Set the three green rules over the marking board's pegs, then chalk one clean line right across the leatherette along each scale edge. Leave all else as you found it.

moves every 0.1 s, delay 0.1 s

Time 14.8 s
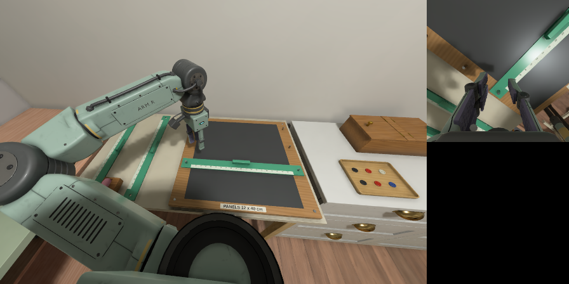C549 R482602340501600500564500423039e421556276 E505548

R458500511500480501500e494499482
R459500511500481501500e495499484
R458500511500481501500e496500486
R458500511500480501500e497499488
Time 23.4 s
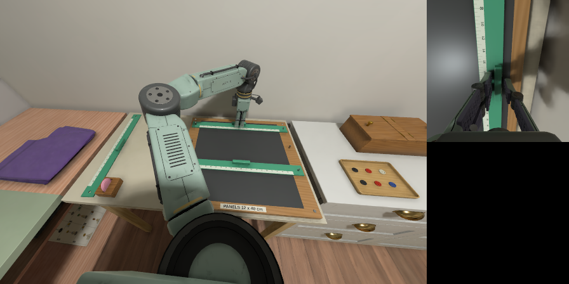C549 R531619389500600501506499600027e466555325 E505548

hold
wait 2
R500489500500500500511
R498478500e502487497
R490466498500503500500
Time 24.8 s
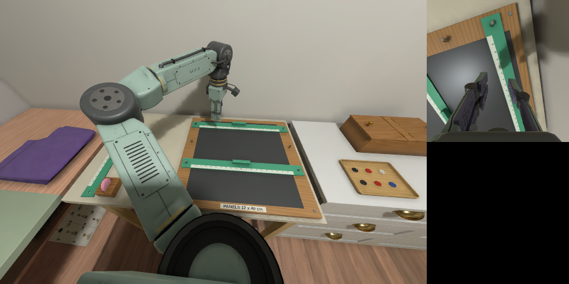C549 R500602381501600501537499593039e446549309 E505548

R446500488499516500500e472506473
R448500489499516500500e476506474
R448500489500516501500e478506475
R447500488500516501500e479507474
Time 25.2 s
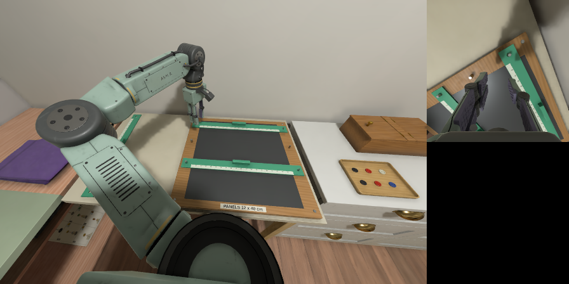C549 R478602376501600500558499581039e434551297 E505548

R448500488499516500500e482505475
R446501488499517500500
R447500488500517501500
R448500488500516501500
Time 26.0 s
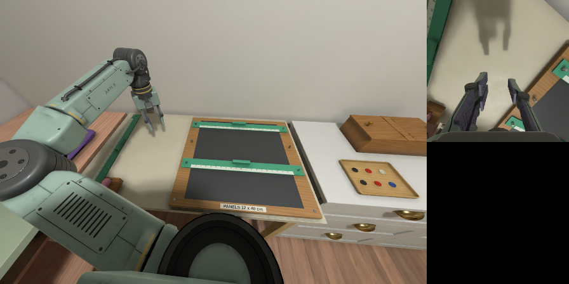C549 R434602365501600500589499546039e421557276 E505548

R448500489500516501500e495503488
R446500488500516501500e495505490
R447501488500517501500e496505493
R449504489500516501500e497505495
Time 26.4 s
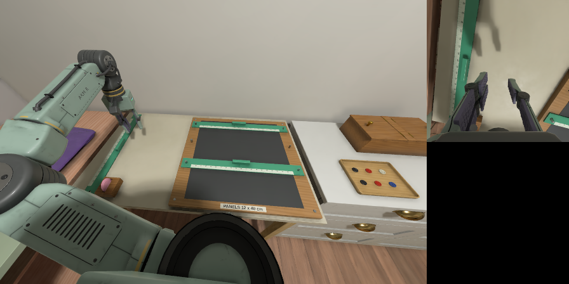C549 R411602359500600500597500523039e419559271 E505548

R454507490500515501500e498505497
R467511493500511500500e499504498
R480513496500506500500e499506499
R492509499500503501500
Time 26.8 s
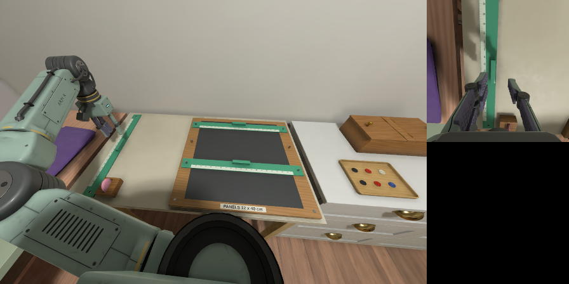C549 R393605354501600500600499503039e418562269 E505548

hold
R500500500
hold
R500502500
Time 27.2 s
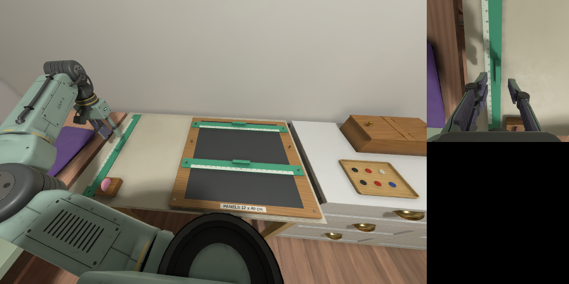C549 R391607354500600500600500500039e417563269 E505548

R500509500
R500518500500500500489
R500527500
R500530500
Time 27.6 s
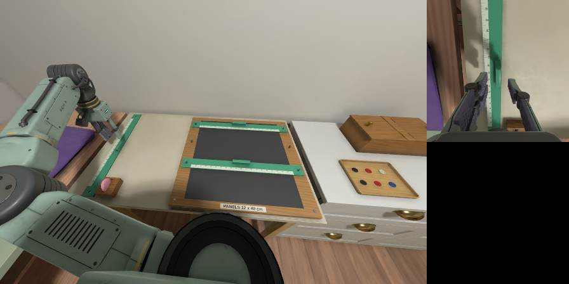C549 R391611354500600500600500500037e417565269 E505548

R501527500e498511496
R500521500
R500511500
hold
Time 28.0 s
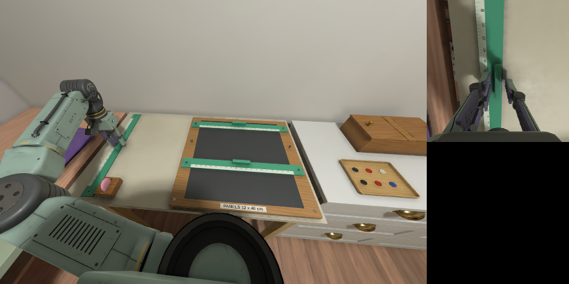C549 R391622354500600500600500500028e416570268 E505548

R501500500
R500500500500500500472
hold
R500500500
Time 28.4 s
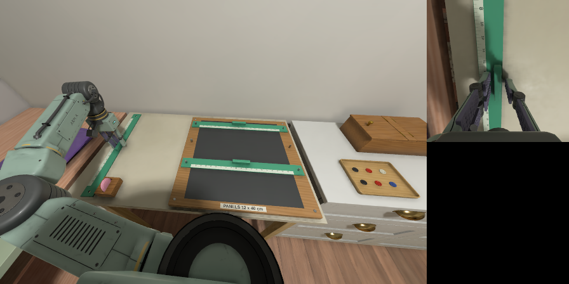C549 R391623354500600500600500500028e416570268 E505548

hold
hold
hold
hold
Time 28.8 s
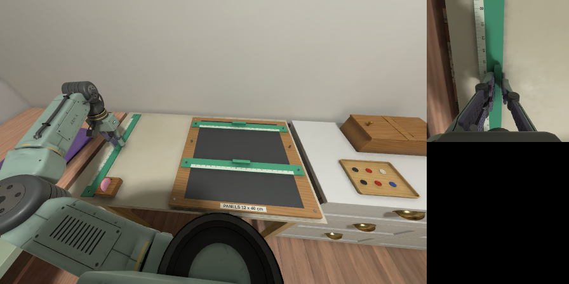C549 R391623354500600500600500500013e416570268 E505548

hold
hold
hold
R500489500
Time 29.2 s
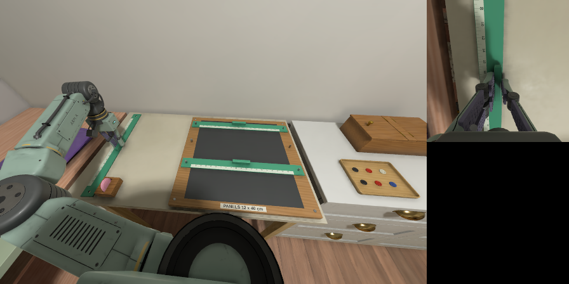C549 R391623354500600500600500500013e416570268 E505548

R500476500
R502460500500499500500
R506451500500498500500e505474503
R522458499500493500500e503477498
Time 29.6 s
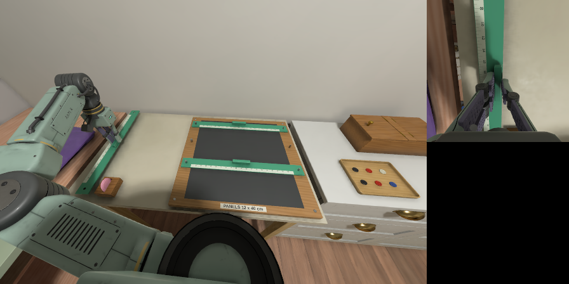C549 R391614354500600500600500501012e417566268 E505548

R539470498500488500500e501483494
R551485498500484500500e500489491
R556495498500483500500e500493493
R558500498500482499500e500496496
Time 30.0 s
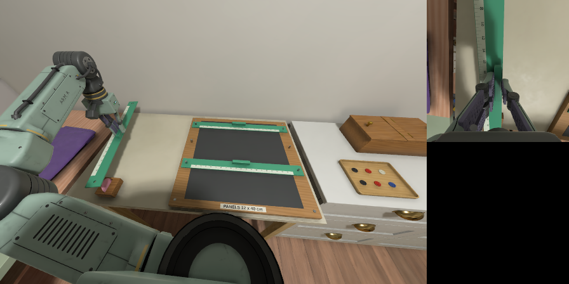C549 R405601354499600500599501516012e417559266 E505548

R557501498500482499500e501495500
R558501498500482499500e502494503
R558501498500482499500e504492508
R559501499500482499500e505492510
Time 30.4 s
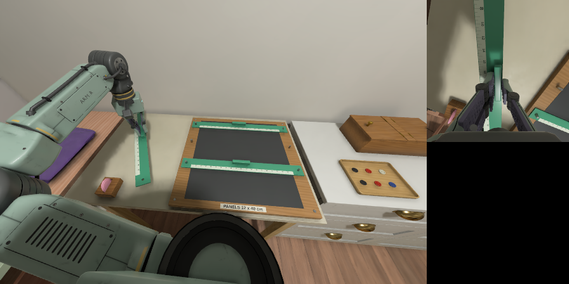C549 R429601353499600500591501541012e418556265 E505548

R557501499500483499500e506492513
R559500500500482499500e508490516
R559500501500482499500e511487520
R558501501500482499500e512489522
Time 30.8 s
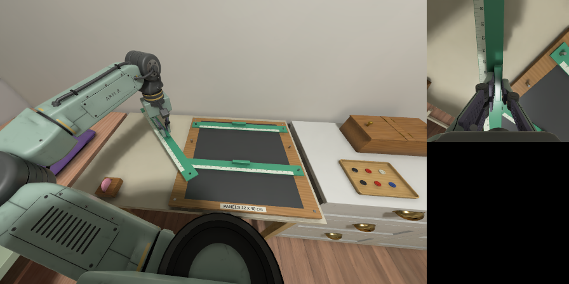C549 R453601354499600500577500563012e420552270 E505548

R558501501500482499500e514488524
R558501502500483499500e516490528
R557500503500483499500e516501533
R557500503500482500500e518503535
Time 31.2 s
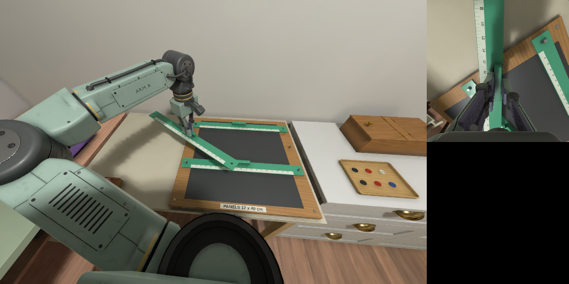C549 R477602355500600500558500581012e426547281 E505548

R557500503500482500500e523496534
R557500503500483500500e525498535
R556500504500483499500e527505537
R557501504500483499500e531501535
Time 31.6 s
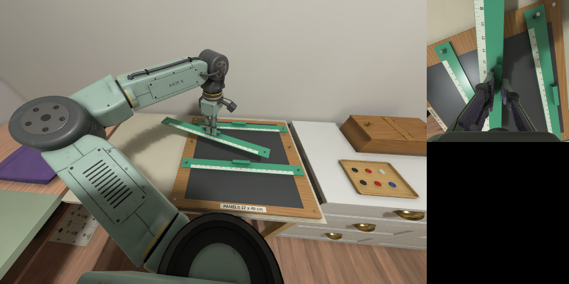C549 R501602357499600500535500594012e435547296 E505548

R555503504500483499500e534494531
R548509503501485500500
R538516502501488499500
R522521501500493499500
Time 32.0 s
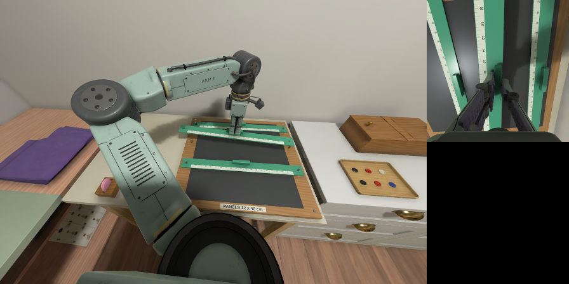C549 R524604359499600500512500599012e448546310 E505548

R508522501
R500516500
R499508500
hold
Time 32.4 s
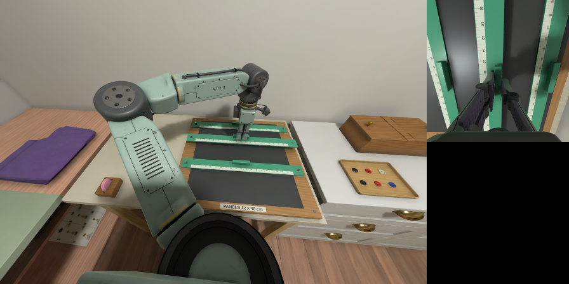C549 R530612359500600500505500600012e451550314 E505548

hold
hold
R499501500
R499503500501500500500
R499505500
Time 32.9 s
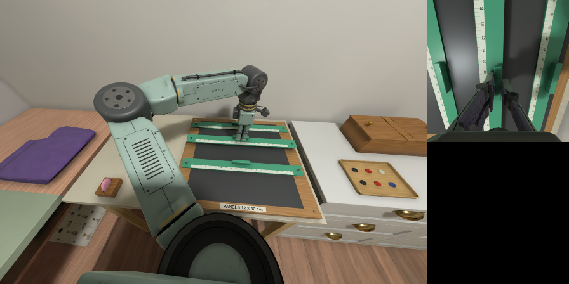C549 R529613359500600500506500600012e451550314 E505548

R500507500
R500509500e500501500
R500510500
R500508500
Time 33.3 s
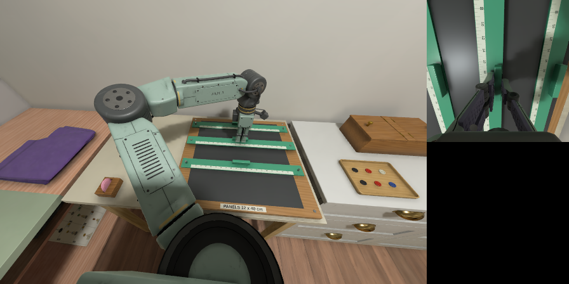C549 R529616359500600501506499600012e451551314 E505548

R500506500
hold
hold
hold
R500501500500500500515
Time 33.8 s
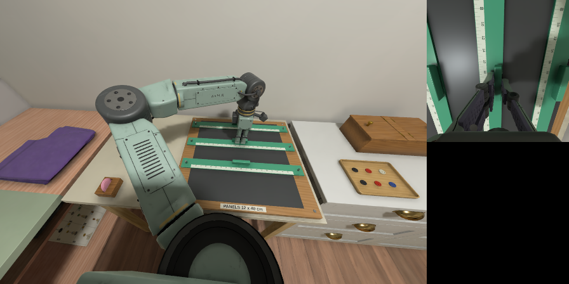C549 R529618359500600500506500600012e451552314 E505548

hold
hold
hold
hold
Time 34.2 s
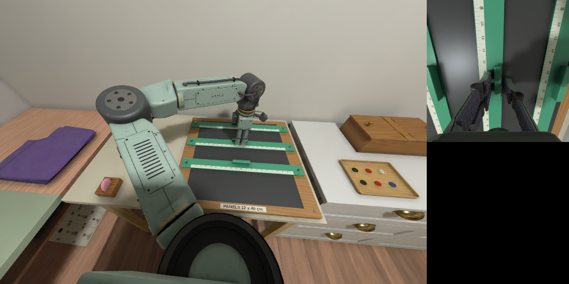C549 R529619359500600500506500600028e451552314 E505548

hold
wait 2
R500489500500500500509
R499476499
R492464496500503500500
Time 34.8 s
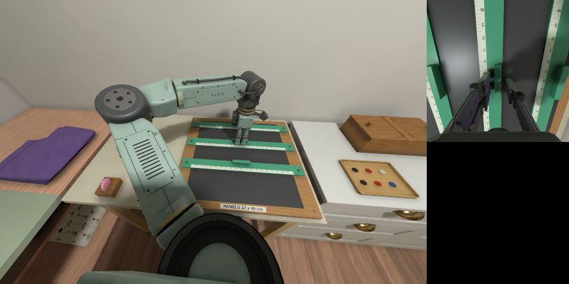C549 R529616359500600501506499600029e451551314 E505548

R483459493500506500500e489482483
R468467487500511500500e477488475
R456481481500515500500e467498468
R449494478499518500500e461509464
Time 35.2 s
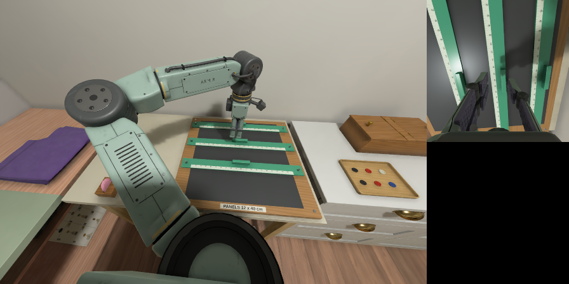C549 R520601355500600501517499599037e446546307 E505548

R448499478499519501500e463513463
R447500478499519501500e464515460
R448501477499519500500e467517458
R448501477499519500500e469519456
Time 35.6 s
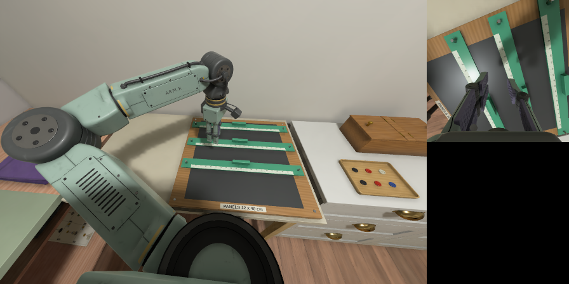C549 R498600345501600501543499590037e430550291 E505548

R448501478499518501500e474519457
R448501478499518501500e479509452
R447501478500519501500e483503447
R448500477500519501500e488497445
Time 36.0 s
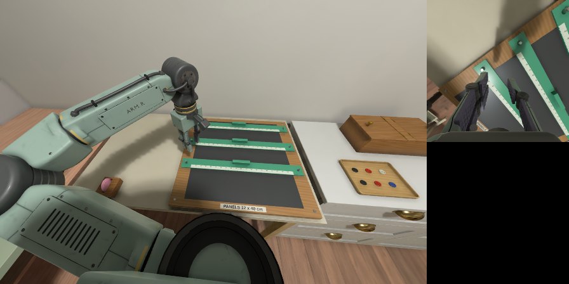C549 R477600335501600500565499576037e419557271 E505548

R448500477499519500500e492498447
R449500478499518500500e496496449
R448501478500518501500e499498452
R448500478500519501500e500503457
